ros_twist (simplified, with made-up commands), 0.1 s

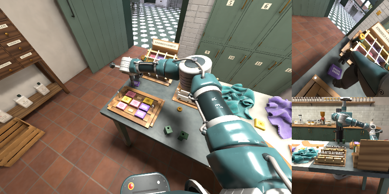R 702 7 38, 1 -2 -100, 92 -38 2, 60, tips 15 9 124, 24 83 125, 6 84 125, -10 40 66, -21 39 59. Base. Camera 130 -10 554, 62 -6 -78, -10 -99 0

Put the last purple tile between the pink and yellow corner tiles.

twist: {linear: {x: 0.000, y: 0.001, z: -0.058}, angular: {x: 0.00, y: 0.00, z: 0.00}}
gripper: {position: 0.052}
thumb: {thumb_x: 0.001, thumb_y: 0.013, thumb_z: 0.000}
index: {index_x: 0.000, index_y: 0.000, index_z: 0.000}
middle: {middle_x: 0.000, middle_y: 0.000, middle_z: 0.000}
ring: {ring_x: 0.000, ring_y: 0.000, ring_z: 0.000}
little: {little_x: 0.000, little_y: 0.000, little_z: 0.000}
cmd_vel: {linear: {x: 0.000, y: 0.000}, angular: {z: 0.00}}
